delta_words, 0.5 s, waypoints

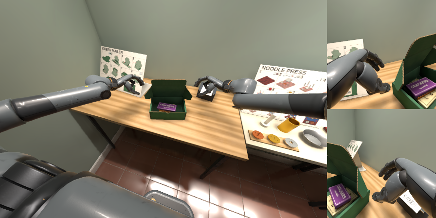R 207 390 520, -63 76 16, -20 -36 91, 48, tips 17 14 124, 26 79 125, 6 79 124, -13 40 67. L -142 386 527, 62 77 14, -26 37 -89, 48, tips 17 -15 124, 26 -79 124, 6 -79 125, -13 -41 67. Head 18 47. Camera 1353, 0 73 68, 100 0 0

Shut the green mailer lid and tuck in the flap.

R left 18 down 1 near 1 tipaway 0 open 1t500500500i500501500m500500500r500500500 L right 29 down 2 near 5 tipaway 2 open 1t500500500i500500500r500500500
